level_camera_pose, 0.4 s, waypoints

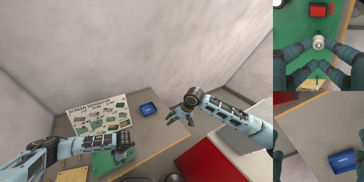R 257 518 282, 0 100 0, -100 0 0, 112, tips 19 -66 131, 19 66 131, -19 66 131, -19 -66 131. L -115 674 130, -24 96 -12, 42 0 -91, 13, tips 18 14 131, 19 -15 131, -19 -7 130, -19 6 130. Base. Head 0 43. Camera 785, 0 68 73, 100 0 0
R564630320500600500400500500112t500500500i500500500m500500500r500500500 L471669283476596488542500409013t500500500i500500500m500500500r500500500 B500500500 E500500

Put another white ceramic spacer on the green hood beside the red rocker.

L471672282476596489542500409000t500497499i500505499m500504499r500496499
